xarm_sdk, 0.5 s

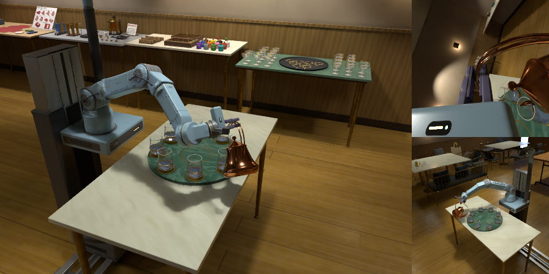R 814 -93 285, 71 70 4, 40 -35 -84, 10. Base. Camera 1141 -1176 827, -34 81 -47, 92 39 0
arm.set_servo_cartesian([814.1, -93.4, 285.0, -87.1, -32.3, -46.9])
arm.set_gripper_position(118)
base.move(0.0, 0.0, 0.0)

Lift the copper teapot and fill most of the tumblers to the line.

arm.set_servo_cartesian([822.5, -104.6, 280.3, -85.9, -16.0, -47.7])
arm.set_gripper_position(0)
base.move(0.0, -0.1, 0.0)
